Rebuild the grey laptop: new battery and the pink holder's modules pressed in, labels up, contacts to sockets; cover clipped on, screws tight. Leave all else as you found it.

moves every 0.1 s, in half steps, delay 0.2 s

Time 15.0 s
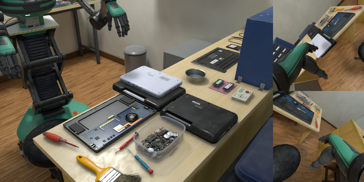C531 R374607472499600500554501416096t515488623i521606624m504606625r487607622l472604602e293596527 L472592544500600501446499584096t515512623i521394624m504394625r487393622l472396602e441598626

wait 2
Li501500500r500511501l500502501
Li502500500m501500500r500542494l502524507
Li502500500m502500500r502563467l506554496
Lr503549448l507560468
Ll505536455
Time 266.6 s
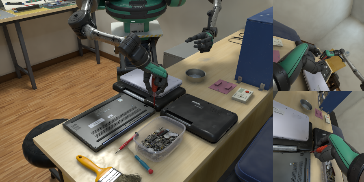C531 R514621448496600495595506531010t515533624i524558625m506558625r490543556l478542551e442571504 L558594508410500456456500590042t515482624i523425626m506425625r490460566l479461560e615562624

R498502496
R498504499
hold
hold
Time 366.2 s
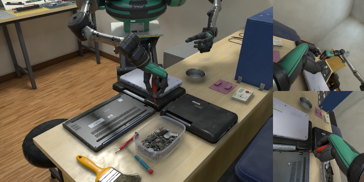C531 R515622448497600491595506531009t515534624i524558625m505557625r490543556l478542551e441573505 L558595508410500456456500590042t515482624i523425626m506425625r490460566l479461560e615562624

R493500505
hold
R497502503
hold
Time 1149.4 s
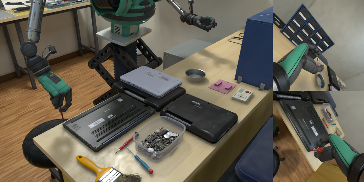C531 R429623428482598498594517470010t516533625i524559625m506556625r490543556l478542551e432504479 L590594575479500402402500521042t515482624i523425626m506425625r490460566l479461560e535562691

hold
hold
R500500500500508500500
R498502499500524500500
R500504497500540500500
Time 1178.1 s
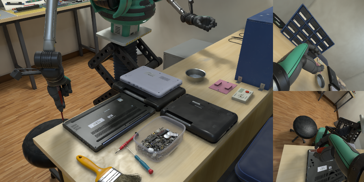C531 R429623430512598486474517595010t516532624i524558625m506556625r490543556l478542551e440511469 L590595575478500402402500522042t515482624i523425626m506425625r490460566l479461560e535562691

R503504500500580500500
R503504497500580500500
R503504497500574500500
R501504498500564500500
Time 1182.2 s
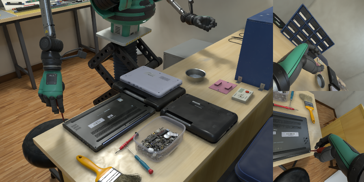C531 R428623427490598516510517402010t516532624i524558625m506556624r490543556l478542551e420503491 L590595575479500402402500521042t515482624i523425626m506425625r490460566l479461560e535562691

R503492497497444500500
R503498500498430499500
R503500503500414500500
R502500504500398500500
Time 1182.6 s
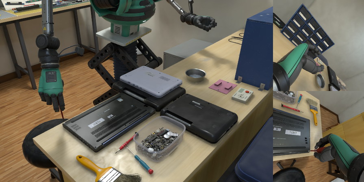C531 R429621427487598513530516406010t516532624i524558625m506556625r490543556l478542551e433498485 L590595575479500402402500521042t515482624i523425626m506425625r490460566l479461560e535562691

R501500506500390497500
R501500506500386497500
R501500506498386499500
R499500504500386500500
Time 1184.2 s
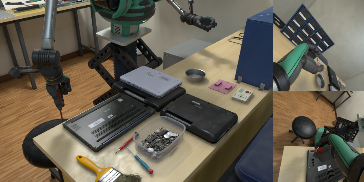C531 R428621429513598488463516592010t516532624i524558625m506556625r490543556l478542551e442509469 L590594575479500402402500521042t515482624i523425626m506425625r490460566l479461560e535562691

R500500497497386500500
R501500496497388500500
R504500498498422499500
R504500501498468499500
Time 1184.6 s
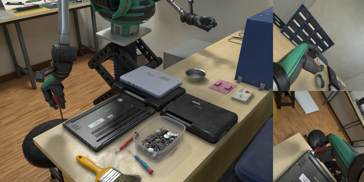C531 R428621429518598502407516534010t516532624i524558625m506556625r490543556l478542551e446503472 L590594575479500402402500521042t515482624i523425626m506425625r490460566l479461560e535562691

hold
hold
R500502497
R500506497500500500500
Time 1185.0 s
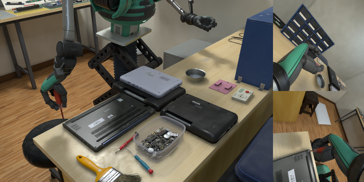C531 R428622429516598508401516500010t516532624i524558625m506556625r490543556l478542551e448500474 L590594575479500402402500521042t515482624i523425626m506425625r490460566l479461560e535562691

R500508500
R500506500
R500504500
hold
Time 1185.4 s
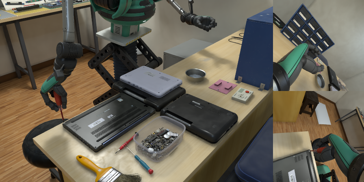C531 R428623429516598508401516500010t516532624i524558625m506556625r490543556l478542551e448501473 L590595575479500402402500521042t515482624i523425626m506425625r490460566l479461560e535562691

hold
R500500500500502500500
R502502501500516500500
R503502503500532500500
R503504503500546500500
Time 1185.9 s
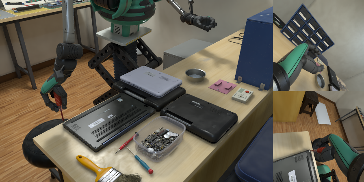C531 R428623429516598507401516502010t516532624i524558625m506556625r490543556l478542551e448501473 L590595575479500402402500521042t515482624i523425626m506425625r490460566l479461560e535562691

R502504501500560500500
R502504501501570498500
R502504501503578500500
R502504501503580500500
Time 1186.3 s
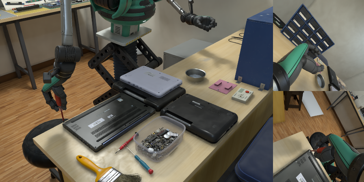C531 R428623429517598500409516537010t516533624i524558625m506556625r490543556l478542551e446504471 L590595575479500402402500521042t515482624i523425626m506425625r490460566l479461560e535562691

R503504503500578500500t502517494m500498499
R502504501500568500500
R502504501501556498500
R499504502501534498500
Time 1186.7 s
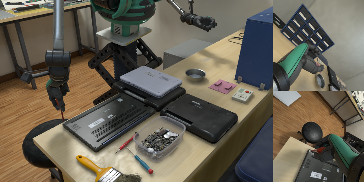C531 R429623429515598491442516580010t516533624i524558625m506556625r490543556l478542551e443508469 L590595575479500402402500521042t515482624i523425626m506425625r490460566l479461560e535562691

hold
hold
R500504500502502501500
R500504500502516501500
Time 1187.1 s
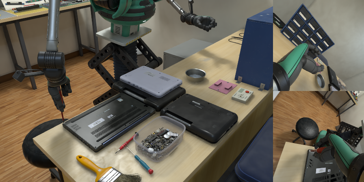C531 R429623429513598488460516590010t516533624i524558625m506556625r490543556l478542551e442510469 L590595575479500402402500521042t515482624i523425626m506425625r490460566l479461560e535562691

R500504500500530500500
R500504500500546500500
R502504501500560500500
R503504500501572498500
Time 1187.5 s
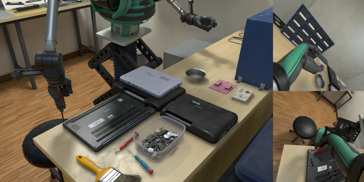C531 R429623429511598486474516595010t516533624i524558625m506556625r490543556l478542551e441511468 L590595575478500402402500522042t515482624i523425626m506425625r490460566l479461560e535562691

R501504498501578498500
R501504498502580501500
R501504498502578501500
R501504498500570500500
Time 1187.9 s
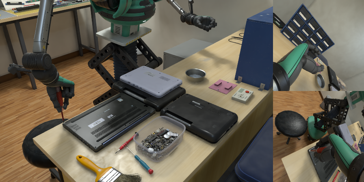C531 R429623429503598483525516596010t516533624i524558625m506556625r490543556l478542551e438513468 L590595575479500402402500521042t515482624i523425626m506425625r490460566l479461560e535562691

R500504500500556500500
R500504500501534498500
hold
hold
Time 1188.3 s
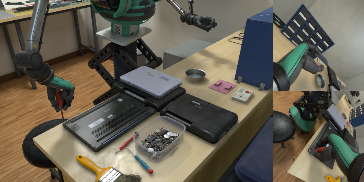C531 R429623429495598483564516575010t516533624i524558625m506556625r490543556l478542551e436512470 L590595575479500402402500521042t515482624i523425626m506425625r490460566l479461560e535562691

R499504502500502500500
R500504500500514500500
R500504500500530500500
R498504499500548500500
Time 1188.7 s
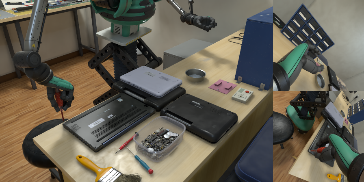C531 R429623429494598483567516572010t516533624i524558625m506556625r490543556l478542551e436512470 L590595575479500402402500521042t515482624i523425626m506425625r490460566l479461560e535562691

R500504497500560500500
R500504497501570498500
R498504496501578498500
R500504497500582500500
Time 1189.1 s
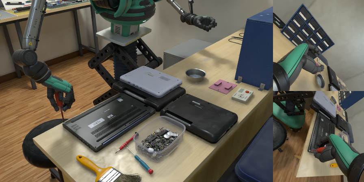C531 R429623428489598486589516543010t516533624i524558625m506556625r490543556l478542551e435511472 L590595575479500402402500521042t515482624i523425626m506425625r490460566l479461560e535562691

R498504499500578500500
R498504499500570500500
R498504499500556500500
R498504499500534500500
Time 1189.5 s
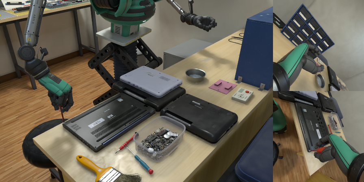C531 R429623428483598494598516489010t516533624i524558625m506556625r490543556l478542551e434507475 L590595575479500402402500521042t515482624i523425626m506425625r490460566l479461560e535562691

R499504502
hold
hold
R499504502501502498500
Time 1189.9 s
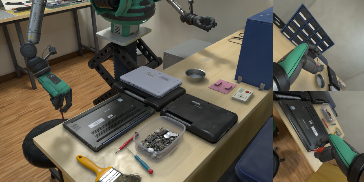C531 R429623428483598498594516469010t516533624i524558625m506556625r490543556l478542551e434505477 L590595575479500402402500521042t515482624i523425626m506425625r490460566l479461560e535562691

R497504500501514498500
R498504499502530501500
R498504499502548501500
R497506500502560501500
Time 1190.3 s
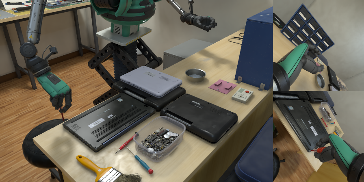C531 R429623428483599499592515463010t516533624i524558625m506556625r490543556l478542551e433505477 L590595575479500402402500521042t515482624i523425626m506425625r490460566l479461560e535562691

R497504500500570500500
R497504500500578500500
R497504500502580501500
R498504499502578501500
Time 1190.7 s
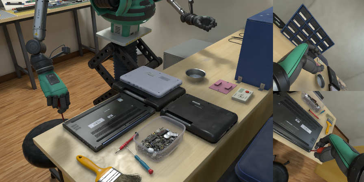C531 R429623428484598507566516427010t516533624i524558625m506556625r490543556l478542551e433502480 L590595575479500402402500521042t515482624i523425626m506425625r490460566l479461560e535562691

R500504500502570501500
R499504502502556501500
R499504502501532498500
R500504500500512500500
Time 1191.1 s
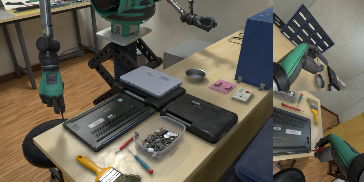C531 R428623428489598514519516403010t516533624i524558625m506556624r490543556l478542551e425501488 L590595575478500402402500522042t515482624i523425626m506425625r490460566l479461560e535562691

hold
hold
R499494502e522482492
R499484502501496498500e538468487
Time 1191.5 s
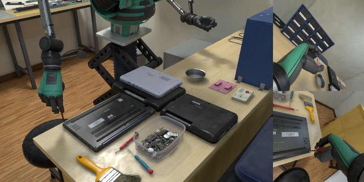C531 R428623428491598515510516402010t516533624i524558625m506556624r490543556l478542551e417505494 L590595575478500402402500522042t515482624i523425626m506425625r490460566l479461560e535562691

R500484500500480500500
R501492498498462499500e580466452
R502500501500454500500
R503502503501452498500
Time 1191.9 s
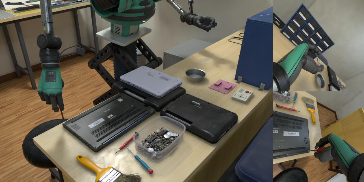C531 R428621428489598514519516403010t516533624i524558625m506557625r490543556l478542551e424500491 L590594575479500402402500521042t515482624i523425626m506425625r490460566l479461560e535562691

R502500501500442500500t504517494
R499498502498416499500
R500498503498396499500
R500500503500388500500
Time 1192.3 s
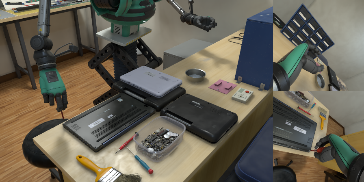C531 R429621428484598509557517419010t516533624i525558625m506557625r490543556l478542551e435498483 L590594575479500402402500521042t515482624i523425626m506425625r490460566l479461560e535562691

R500500503500386500500
R499500504500386500500
R499500504500386500500
R499500502500386500500
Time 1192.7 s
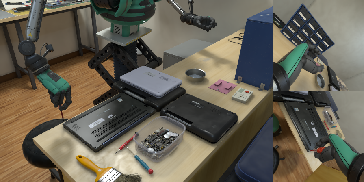C531 R429621428483598495598517487010t517533624i525558625m506557625r490543556l478542551e436504477 L590594575479500402402500521042t515482624i523425626m506425625r490460566l479461560e535562691

R499500502500384500500
R499500502498384499500
R499500502498386499500e518514481
R499500502500386500500
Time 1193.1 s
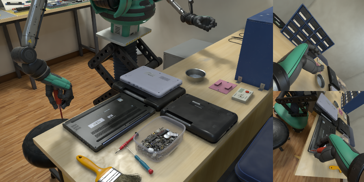C531 R428621429492598484575517564010t517533624i525558625m506557625r490543556l478542551e436510472 L590594575479500402402500521042t515482624i523425626m506425625r490460566l479461560e535562691

R499500502499386502500
R499500502497386500500
R497498500498386499500
R498498499498386499500
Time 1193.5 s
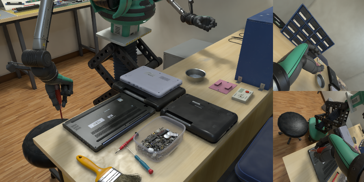C531 R428621429506598483503516599010t517533624i525558625m506557625r490543556l478542551e440511469 L590595575479500402402500521042t515482624i523425626m506425625r490460566l479461560e535562691

R500500497497386500500
R500500497497386500500
R500500497497386500500t502517495i497489496m500498500
R500500497497386500500
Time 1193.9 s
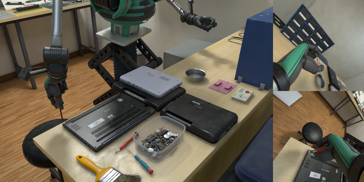C531 R428621429517598494429517568010t517533624i525558625m506557625r490543556l478542551e443507470 L590594575479500402402500521042t515482624i523425626m506425625r490460566l479461560e535562691

R501500498498402499500e523470516
R503500500498446499500
hold
hold
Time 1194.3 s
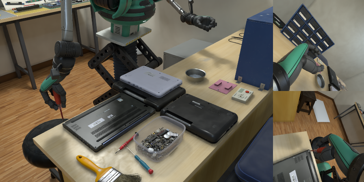C531 R428621429518598507402517502010t516533624i524559625m506557625r490543556l478542551e447500474 L590594575479500402402500521042t515482624i523425626m506425625r490460566l479461560e535562691

R501504498500500500500
R501508498
R501510498
R500508500
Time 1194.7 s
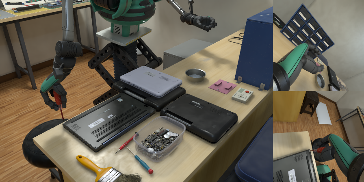C531 R428622429517598508402517499010t516533624i524559625m506557625r490543556l478542551e448500474 L590594575479500402402500521042t515482624i523425626m506425625r490460566l479461560e535562691

hold
R500502500
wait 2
R500502500500508500500
R500502500500524500500
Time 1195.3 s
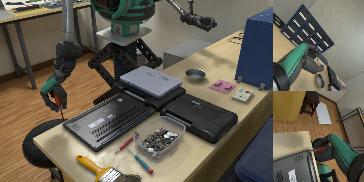C531 R428623429517598507402517500010t516533624i524559625m506556625r490543556l478542551e448501473 L590595575479500402402500521042t515482624i523425626m506425625r490460566l479461560e535562691

R502504501500540500500
R503504503500554500500
R503504503500566500500
R502504501501576498500
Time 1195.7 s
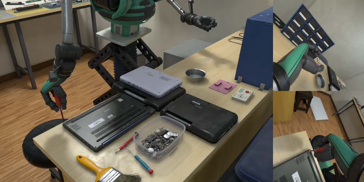C531 R428623429518598503403517519010t516533624i524559625m506557625r490543556l478542551e447502472 L590595575479500402402500521042t515482624i523425626m506425625r490460566l479461560e535562691

R502504501501580498500
R502504501501580498500
R502504501501574498500
R502504501501564498500t501517494i498490496m500497499
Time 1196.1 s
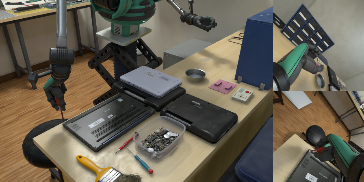C531 R429623429517598493427517566010t516533624i524559625m506557625r490543556l478542551e445506470 L590595575479500402402500521042t515482624i523425626m506425625r490460566l479461560e535562691

R502504501500546500500
R500504500500522500500
R500504500
hold
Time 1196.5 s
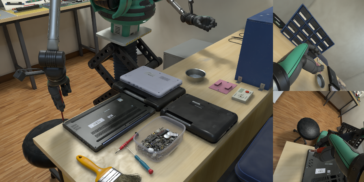C531 R429623429514598487459518589010t516533624i524559625m506557625r490543556l478542551e442509469 L590595575479500402402500521042t515482624i523425626m506425625r490460566l479461560e535562691

hold
R500504500500510500500
R500504500500524500500
R500504500500540500500
R503504500503554500500
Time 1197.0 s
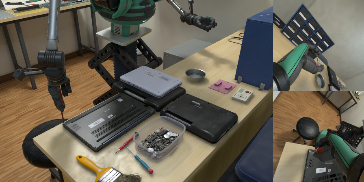C531 R429623429513598486462518591010t516533624i524559625m506557625r490543556l478542551e442509469 L590595575479500402402500521042t515482624i523425626m506425625r490460566l479461560e535562691

R503504500503566500500
R503504500500576500500
R504504498500580500500
R504504498500580500500
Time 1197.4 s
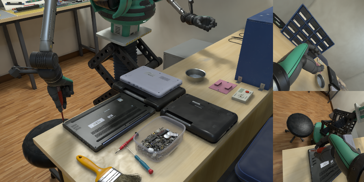C531 R429623429507598483496517598010t516533624i524558625m506556625r490543556l478542551e440512468 L590595575479500402402500521042t515482624i523425626m506425625r490460566l479461560e535562691

R503504497501576498500
R501504498501566498500
R501504498500546500500
R500504500500522500500
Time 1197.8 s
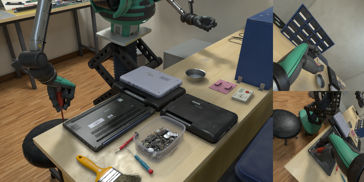C531 R429623429497598481549518585010t516533624i524559625m506556625r490543556l478542551e438512469 L590595575479500402402500521042t515482624i523425626m506425625r490460566l479461560e535562691

hold
R500504500
hold
R500504500500508500500
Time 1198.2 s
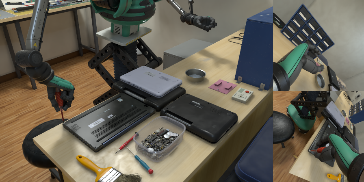C531 R429623429493598482566518573010t516533624i524559625m506556625r490543556l478542551e437512470 L590595575479500402402500521042t515482624i523425626m506425625r490460566l479461560e535562691

R501504498500522500500
R501504498503540500500
R501504498503554500500
R503504497500566500500i498491497m500496498
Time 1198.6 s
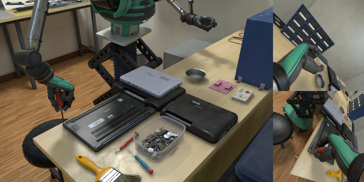C531 R429623429491598483573518566010t516533624i524559625m506556625r490543556l478542551e437511470 L590595575479500402402500521042t515482624i523425626m506425625r490460566l479461560e535562691

R500504497500576500500
R500504497501580498500
R500504497501580498500
R500504497500576500500
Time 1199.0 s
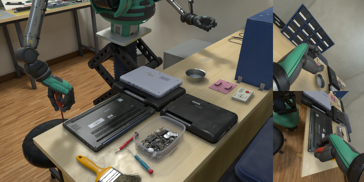C531 R429623428484598489596518523010t516533624i524559625m506556625r490543556l478542551e436509472 L590595575479500402402500521042t515482624i523425626m506425625r490460566l479461560e535562691

R500504500500566500500
R500504500501546498500
hold
R500504500500506500500
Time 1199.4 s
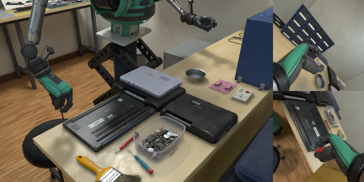C531 R429623428481598498595518474010t516533624i524559625m506556625r490543556l478542551e435505476 L590595575479500402402500521042t515482624i523425626m506425625r490460566l479461560e535562691

hold
hold
R500504500501508498500
R500504500501522498500
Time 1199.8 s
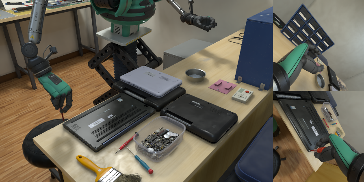C531 R429623428481598499593518470010t516533624i524559625m506556625r490543556l478542551e435504476 L590595575479500402402500521042t515482624i523425626m506425625r490460566l479461560e535562691

R498504499500540500500
R500504497502556501500
R498504499502566501500
R497504497500574500500
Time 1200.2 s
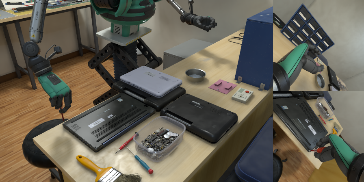C531 R429623428481598503585518451010t516533624i524559625m506556625r490543556l478542551e435503477 L590595575479500402402500521042t515482624i523425626m506425625r490460566l479461560e535562691

R497504497500580500500
R497504497500582500500
R497504500500574500500
R499504502500564500500
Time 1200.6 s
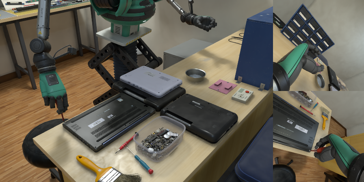C531 R428623427485598513548518414010t516533624i524559625m506556625r490543556l478542551e434500481 L590595575479500402402500521042t515482624i523425626m506425625r490460566l479461560e535562691

R500504500501546498500
R500504500501522498500
hold
hold
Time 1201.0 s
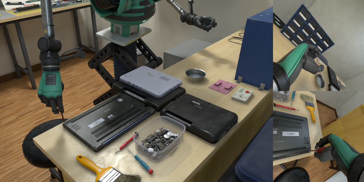C531 R428623427492598517511518402010t516533624i524559625m506556625r490543556l478542551e426501487 L590594575478500402402500522042t515482624i523425626m506425625r490460566l479461560e535562691

hold
R502492501
R500484500500494500500
R503486497500454500500e561478469
